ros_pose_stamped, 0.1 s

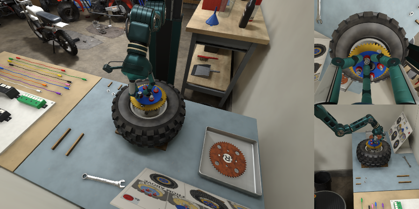R 596 29 221, 0 0 -100, -99 11 0, 23, tips 0 -20 152, 18 10 153, -17 10 152. Base. Camera 961 175 615, -63 -13 -77, -22 98 1
pose: {position: {x: 0.5965, y: 0.0295, z: 0.2212}, orientation: {x: -0.665, y: 0.747, z: -0.003, w: 0.000}}
gripper: {position: 0.0234}
thumb: {thumb_x: 0.0000, thumb_y: -0.0200, thumb_z: 0.1519}
index: {index_x: 0.0177, index_y: 0.0102, index_z: 0.1525}
middle: {middle_x: -0.0170, middle_y: 0.0098, middle_z: 0.1521}
base: {forward: 0.0000, left: 0.0000, turn_left: 0.000}

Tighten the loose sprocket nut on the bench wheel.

pose: {position: {x: 0.5964, y: 0.0296, z: 0.2217}, orientation: {x: -0.663, y: 0.749, z: 0.000, w: 0.000}}
gripper: {position: 0.0223}
thumb: {thumb_x: 0.0000, thumb_y: -0.0198, thumb_z: 0.1520}
index: {index_x: 0.0171, index_y: 0.0099, index_z: 0.1517}
middle: {middle_x: -0.0160, middle_y: 0.0094, middle_z: 0.1521}
